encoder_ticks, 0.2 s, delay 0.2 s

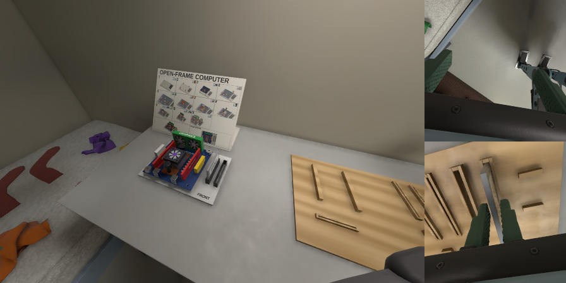R joints 119 102 -86 67 90 -92 -4, 267 -783 74, 0 0 -100, -51 -86 0, 16. L joints 129 94 -89 124 -85 97 -150, 358 460 102, -1 0 -100, 0 -100 0, 110. Torso joints 337. Base. Camera 220 -14 445, 74 -13 -66, -17 -99 0
3406,3213,1069,2815,3072,1001,1998,16,3515,3122,1038,3458,1076,3156,339,110,337,0,0,2048

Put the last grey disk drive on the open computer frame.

3406,3213,1071,2814,3071,1000,1998,0,3515,3122,1038,3458,1076,3156,339,110,337,0,0,2048
